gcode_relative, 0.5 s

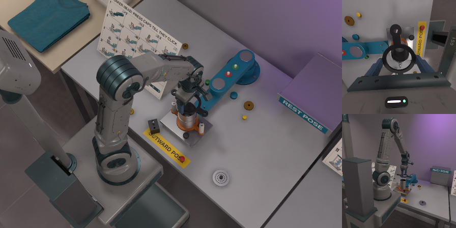R 407 -46 228, 0 0 -100, -100 -4 0, 91. Base. Camera -160 -522 1555, 32 33 -89, 68 -73 -3

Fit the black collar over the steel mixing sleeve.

G91 G1 X-2.0 Y4.8 Z-32.3 A-0.3 B0.0 C-1.8 S80.9
